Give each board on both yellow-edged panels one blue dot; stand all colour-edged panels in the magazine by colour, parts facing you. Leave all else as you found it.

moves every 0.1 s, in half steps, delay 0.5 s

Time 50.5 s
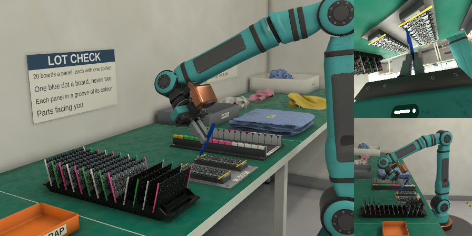C512 R519580547546569444578500563009

R502494501
R504490500
R514488493
R524492486
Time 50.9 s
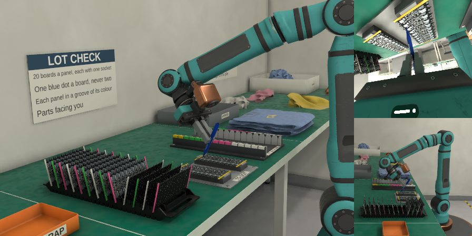C512 R522580545546569444578500563009

R524500486
R517506492
R508508497
R503504499
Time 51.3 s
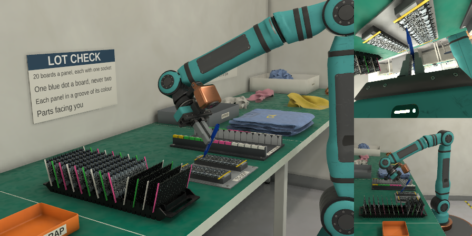C512 R522580545546569444578500563009

R503496499
R503490497
R512488492
R522492486
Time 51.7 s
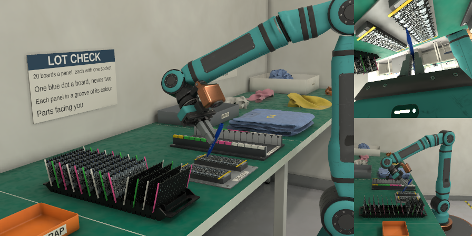C512 R525580543546569444578500563009

R524500486
R517506492
R508506497
hold
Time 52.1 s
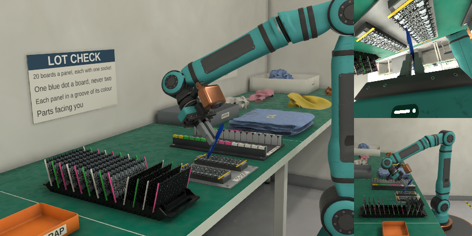C512 R525580543546569444578500563009

R503496499
R503490499
R503488499
hold
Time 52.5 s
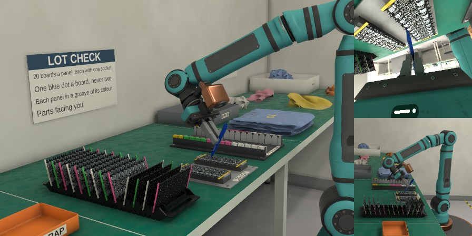C512 R528580541546569444578500563009

hold
hold
hold
hold
